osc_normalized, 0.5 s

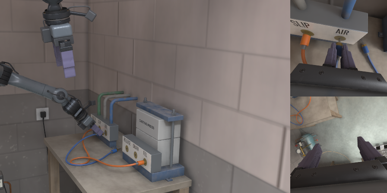R 378 -21 517, 10 22 -97, 35 -92 -17, 94. L 428 747 80, 63 29 -72, 42 -91 0, 17. Base. Camera 524 -992 648, 8 97 -21, 100 -7 3

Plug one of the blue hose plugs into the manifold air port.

[0.000, 0.000, 0.000, 0.000, 0.000, 0.000, -1.00, 0.118, 0.054, 0.014, 0.000, -0.018, -0.001, 1.00, 0.000, 0.000, 0.000]
